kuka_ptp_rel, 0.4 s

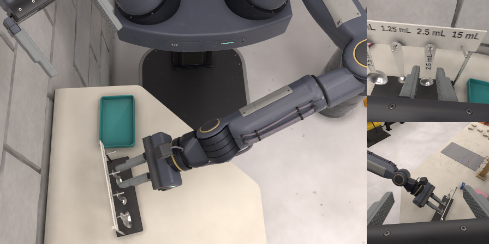R joints 22 -19 12 107 32 56 107, 410 -217 414, 64 51 -58, 67 -73 10, 110. L joints 10 81 54 84 -42 14 135, 532 -203 91, 16 -88 -44, -98 -18 0, 26. Torso joints 542. Camera 724 -87 901, -36 2 -93, 5 100 0

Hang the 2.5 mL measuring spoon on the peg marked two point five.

R: PTP_REL {A1 0.01, A2 -0.01, A3 -0.01, A4 -0.08, A5 -0.01, A6 0.08, A7 0.04}
L: PTP_REL {A1 7.66, A2 -4.46, A3 2.87, A4 7.38, A5 -1.30, A6 1.85, A7 0.66}
L: GRIP(65.7)
